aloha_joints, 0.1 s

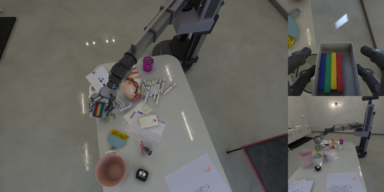R joints -46 187 187 -7 -36 47, 791 748 165, 61 53 -59, 75 -16 64, 82, tips 18 -49 147, 18 49 147, -18 40 148, -18 -40 148. Torso joints 430. Camera 658 1118 1009, -14 -43 -89, -97 22 4
[-0.807, 0.187, 0.187, -0.122, -0.633, 0.817, 0.65, 0.018, -0.049, 0.147, 0.018, 0.049, 0.147, -0.018, 0.040, 0.148, -0.018, -0.040, 0.148, 0.430]

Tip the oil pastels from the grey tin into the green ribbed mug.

[-0.794, 0.193, 0.193, -0.135, -0.640, 0.660, 0.65, 0.018, -0.049, 0.146, 0.018, 0.050, 0.147, -0.018, 0.031, 0.147, -0.018, -0.030, 0.147, 0.432]
